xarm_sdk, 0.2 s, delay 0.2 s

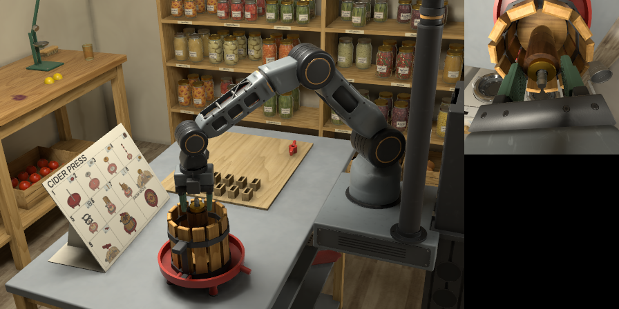R 447 334 222, 1 -2 -100, -92 -40 0, 54. Base. Camera -177 1420 971, 39 -81 -44, -91 -41 -5
arm.set_servo_cartesian([447.4, 334.2, 222.1, -179.8, -1.3, -66.7])
arm.set_gripper_position(490)
base.move(0.0, 0.0, 0.0)

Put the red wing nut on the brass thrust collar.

arm.set_servo_cartesian([447.3, 331.7, 241.4, -179.8, -1.3, -66.6])
